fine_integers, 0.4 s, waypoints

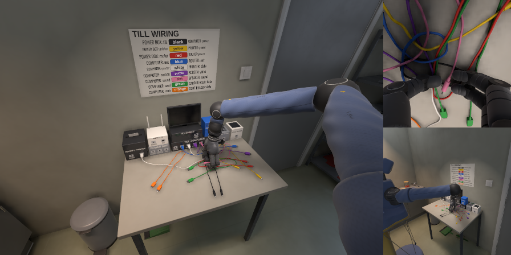R 765 -327 807, -2 12 -99, -100 -9 1, 19, tips 0 -22 158, 15 19 160, -15 20 160. Base. Head -17 32. Camera 142 -33 1500, 81 -24 -54, -29 -96 0
76498,-32660,80712,-22649,20608,1464,1925,0,-2228,15820,1517,1944,15970,-1517,1952,15961,0,0,0,-2960,5608

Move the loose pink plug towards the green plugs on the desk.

76541,-32620,81467,-22654,20608,1474,1945,0,-2250,15928,1517,1923,15959,-1517,1949,15957,4,3,-1,-2958,5609
